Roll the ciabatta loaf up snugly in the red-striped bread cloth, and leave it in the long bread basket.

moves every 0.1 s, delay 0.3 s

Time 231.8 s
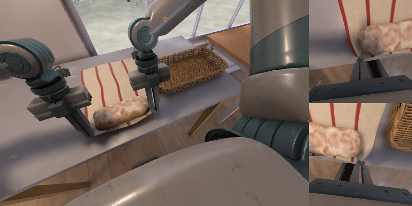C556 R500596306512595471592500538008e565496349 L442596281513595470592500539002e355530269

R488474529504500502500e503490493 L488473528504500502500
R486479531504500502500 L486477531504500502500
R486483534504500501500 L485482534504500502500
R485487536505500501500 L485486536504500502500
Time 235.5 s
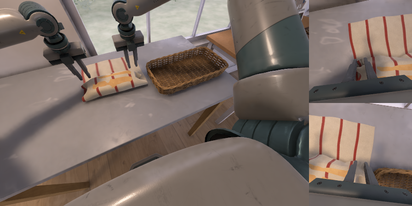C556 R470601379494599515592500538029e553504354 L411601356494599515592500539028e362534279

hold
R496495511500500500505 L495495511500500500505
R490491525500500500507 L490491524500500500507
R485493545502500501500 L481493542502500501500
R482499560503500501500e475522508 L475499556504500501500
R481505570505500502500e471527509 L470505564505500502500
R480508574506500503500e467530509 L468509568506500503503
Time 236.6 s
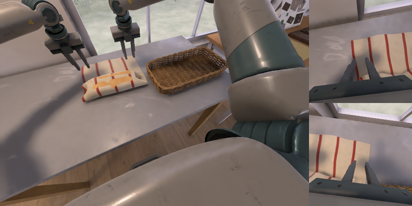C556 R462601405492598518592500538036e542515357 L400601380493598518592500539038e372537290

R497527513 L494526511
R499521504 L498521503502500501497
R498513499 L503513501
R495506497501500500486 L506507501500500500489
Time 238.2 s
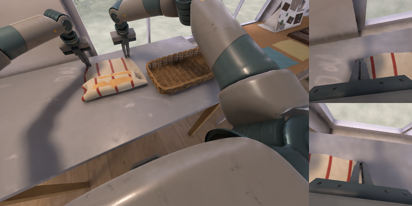C556 R455613420490596524592499538009e531526359 L397613396490596524592500539003e380544298

hold
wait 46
R502489494 L502491495
R504475489499500500500 L504478491
R508459482e512472495 L507463484499500499500
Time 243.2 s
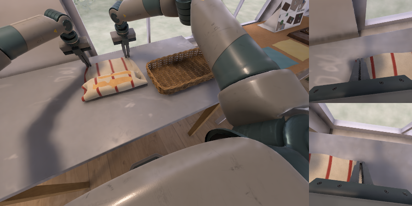C556 R455613420491596525592499538009e531526359 L397613396490596524592500539003e381544298

R511447475498500500500e516466493 L510452476
R514442468497500499500e517463491 L513447470498500499500
R516441464496500499500e519463490 L515446466497500499500
R517442461496500498500 L515447464496500498500
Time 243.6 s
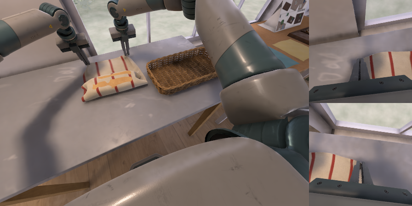C556 R456603415490597524592500538009e536518357 L399604392490597524592500539003e378539295

R519444458495500498500 L517448461495500498500
R520448453494500497500 L518451457494500498500
R522454448493500497500 L520455453494500498500
R524462443493500497500e524472486 L522463448493500497500e491476483
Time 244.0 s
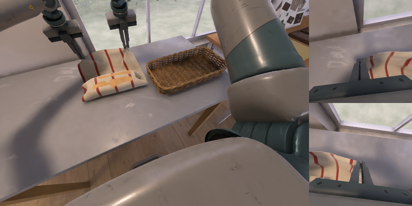C556 R461585404491597521592500538009e543505354 L403587382492597521592500539003e374529290

R526470439493500497500e527474486 L524470444493500497500
R528481435493500497500e527478487 L526481440493500497500
R529493434493500497500e528484490 L527490438493500497500
R529505434493500497500e526491493 L526502438492500497500
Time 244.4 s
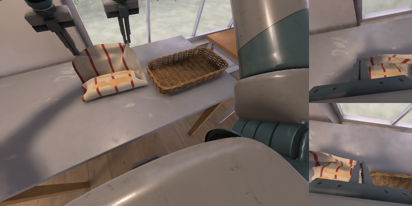C556 R468572388494599515592500538009e552495349 L409575367494599515592500539003e370521284

R528516435493500497500e523496496 L526512439492500497500
R526527439493500497500e518502500 L524524443492500497500
R524536445493500497500e513507504 L523532447493500497500
R520542453494500498500e507512507 L519538454494500497500
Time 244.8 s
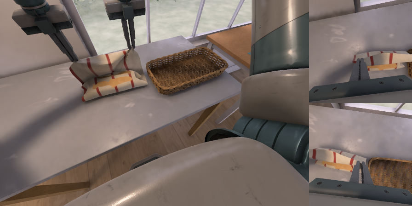C556 R476572368497600508592500538009e561490346 L417574348496600509592500539003e365519278

R516544462495500498500e503515509 L516541462495500497500
R512544471e499516510 L513541471
R510543477e496516510 L510540477
R508540481e495516510 L509536481
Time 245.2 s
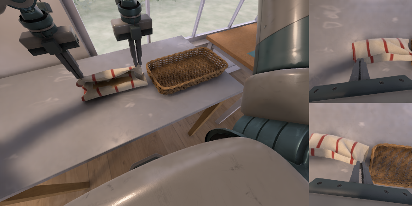C556 R483584352499600502592500538009e565492347 L423585334499600503592500539003e361523275

R507535484499500500518e494515509 L507532484499500499523
R505525489 L505522489
L503512494499500500500
hold
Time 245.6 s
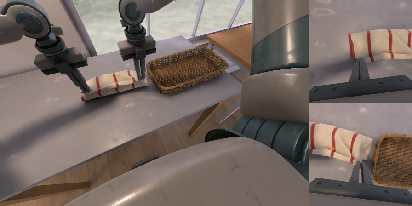C556 R485597346500600501592500538022e564497350 L426597327500600501592500539016e359530275

R501501498 L501501499
hold
hold
hold
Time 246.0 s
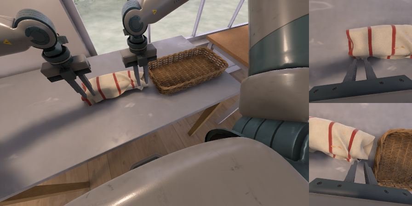C556 R486601345500600500592500538027e563498350 L427600326500600500592500539026e359531275

hold
hold
R501499499
hold
R502499500
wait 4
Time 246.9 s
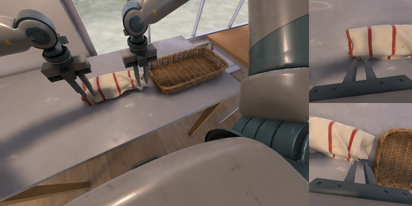C556 R486601344500600500592500538027e564498351 L427600326500600500592500539026e359531275

R499485497500502500500 L501491497
R498472495500505500511 L500483496500500500509
R493469496500511500500 L495475495
R486476498500519500522e487483491 L487472495500500500520
R478487501500528500500 L475476496
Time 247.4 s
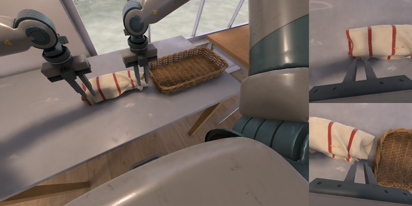C556 R486599344500600500593500537027e564497349 L427599326500600500592500539026e359530275

R470494504500536500517 L465482498500500500517
R464498505500542500500 L459487499
R461499506500546500517e455489492 L457489499500500500518
R461499506500548500500e453488490 L456490499
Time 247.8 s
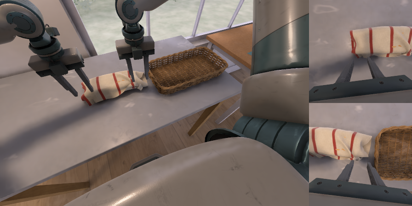C556 R482592344500600500599500517066e559492347 L422591325500600500592500539066e356528270

R461499507501549500517 L456490499500500500517
R460499507501549501500 L456490499
R460499507501549501516 L456491500500500501515
R461500507501548501500 L458491499500500501500e491500481
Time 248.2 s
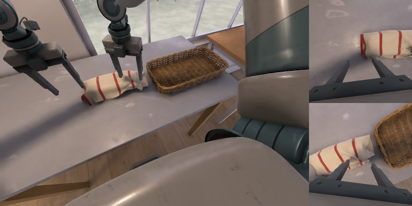C556 R470592346501600499595499468100e545488344 L409588325501600500592500539101e351528261

R463500507501547501508e461504494 L461491500500500501508e492499482
R468499505500540501500e468507496 L468492499
R475499504500532501500e475507498 L475494499
R485499503500520501500e483505498 L485496499
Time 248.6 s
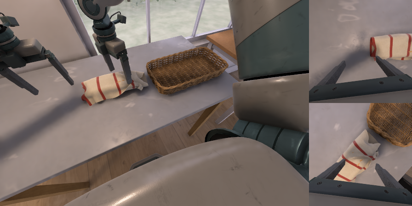C556 R457592349501600500565499424128e531486341 L395585325501600500592500539128e347529254

R493499501e490503499
Re495503500
hold
hold
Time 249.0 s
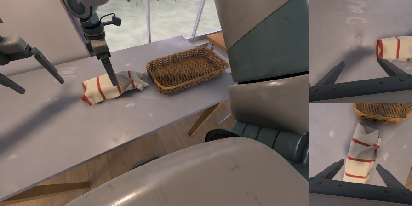C556 R449592351500600500536500407128e526487340 L387584325500600500592500539128e346529251

hold
R501499499500500500500
hold
L502498500
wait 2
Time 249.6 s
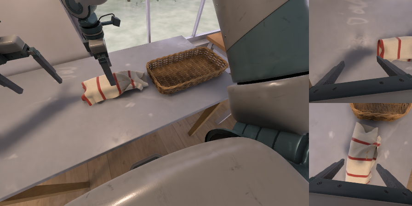C556 R449592351500600500534500406128e525487340 L386584325500600500592500539128e346529251

R502514500500501500500 L502499500
R502528499e494520513
R502541499e493531519
R501545499e492533519
R501540500
R501531499
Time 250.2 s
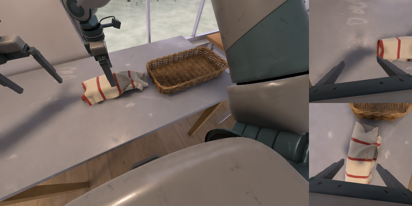C556 R449597351500600500533500406128e524491342 L386584325500600500592500539128e346529252

R501519499
hold
hold
R502500499500500500492
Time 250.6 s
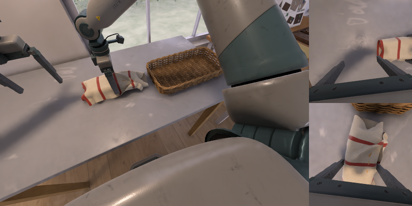C556 R449609350501600500533499406128e522498346 L387584325500600500592500539128e346529251

hold
R501499499500500500492
R501499500
R501499500500500500492
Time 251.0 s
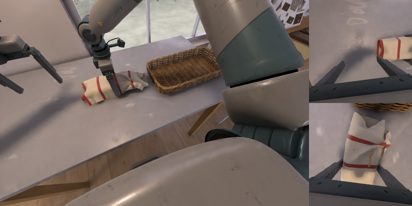C556 R449611351500600500533500406120e522499346 L387584325500600500592500539128e346529252

hold
hold
hold
R501499499501500501500
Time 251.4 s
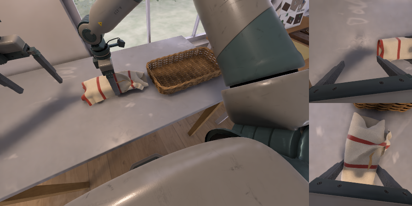C556 R449611351501600500533499406113e521499346 L387584325500600500592500539128e346529252

R501497499
R501484499
R501469500
R501451500500500500500
R503440500
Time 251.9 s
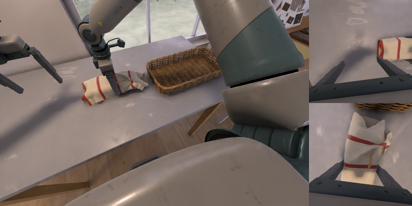C556 R449610350500600500533500406113e522498346 L387584325500600500592500539128e346529252

R512436502e522474490
R524440506e532474491
R544456512500499500500e547480497
R562475517e559489504
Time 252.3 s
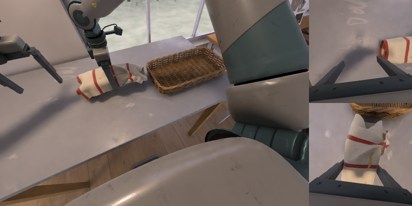C556 R450594351500600500533500406113e527491343 L387584325500600500592500539128e346529252

R575491521500498500500e568498508
R579500522499498500500e576513515
R581504523e578519514
R581505522500498499500e581529514
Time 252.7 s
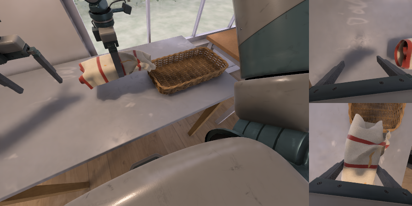C556 R465583355500600500534501406113e545485342 L387584325500600500592500539128e346529252

R582505523500498499500e581532509
R582505523500498499500e580534504
R581505523500498499500e579539500
R581505523500498499500e575538494
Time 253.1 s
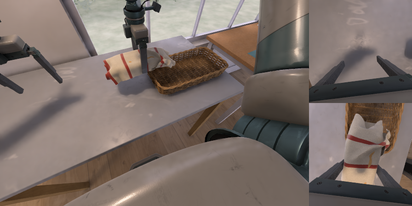C556 R490585362500600500537500407113e571492346 L386584325500600500592500539128e346529251

R581506523500498499500e571536488
R581505523500498499500e569540485
R579505522
R574504520500498499500
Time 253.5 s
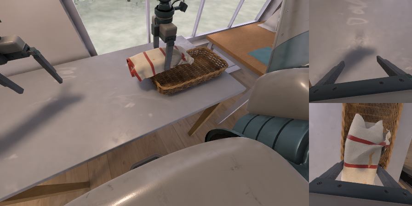C556 R516587370499600500539500408113e596504344 L386584325500600500592500539128e346529251

R565504518
R552503514
R534501509
hold
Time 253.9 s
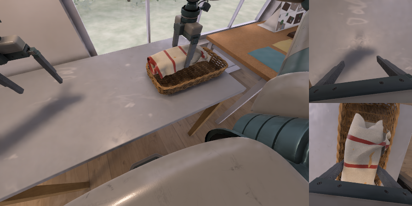C556 R539589377499600500541500409113e615516337 L386584325500600500592500539128e345529251

hold
hold
hold
hold
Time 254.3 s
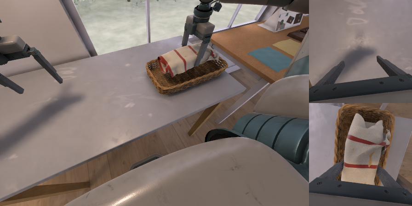C556 R548590379500600500541500409113e620519335 L386584325500600500592500539128e345529252

hold
hold
hold
R499497498
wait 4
R500513499
R500528498
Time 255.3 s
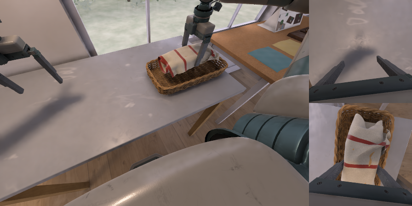C556 R548590379500600500541500409113e620519335 L386584325500600500592500539128e345529252

R501541498e503524506
R501544499e501524507
R501538499
R500530499501501501515
R500518498
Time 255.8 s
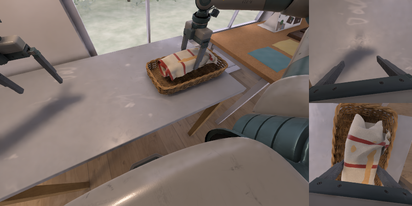C556 R548599379501600500541500409113e621524336 L386584325500600500592500539128e346529252

hold
R500503499500500500500
R500500499
hold
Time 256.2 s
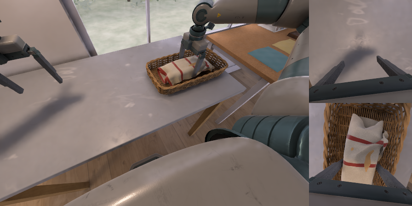C556 R548608379500600500540500409128e621528337 L386584325500600500592500539128e345529252

hold
hold
R500486499
R500473499
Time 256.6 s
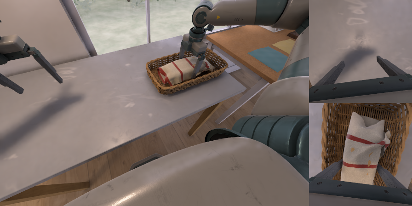C556 R548609379500600500540500409128e621528337 L386584325500600500592500539128e346529252

R500456499 L500499499
R500444499e497479496
R500435498e496475495
R500430499e494472495
R500436498
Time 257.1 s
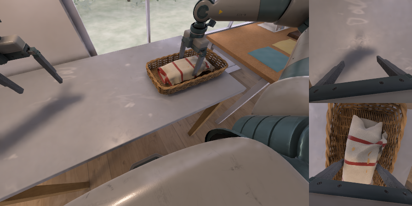C556 R548600379500600500540500409128e622525336 L386584325500600500592500539128e345529252

R500447498
R500465498
hold
hold
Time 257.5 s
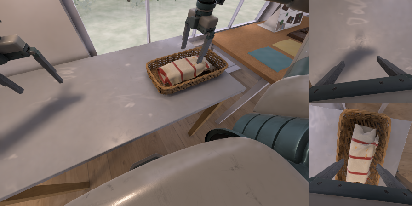C556 R548580379500600500540500409128e621517334 L386584325500600500592500539128e346529252

hold
hold
R500499499
hold
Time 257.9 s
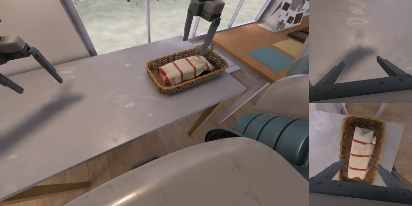C556 R548574379500600500540500409128e620516334 L386584325500600500592500539128e346529252

hold
hold
hold
hold
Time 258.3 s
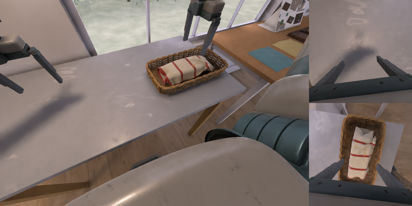C556 R548574379500600500540500409128e620515334 L386584325500600500592500539128e346529252

hold
hold
hold
hold
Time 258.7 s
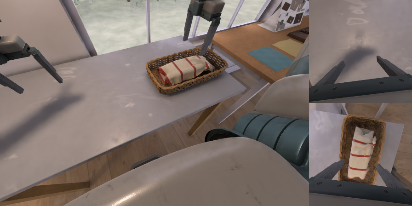C556 R548574379500600500540500409128e620515334 L386584325500600500592500539128e346529252

done
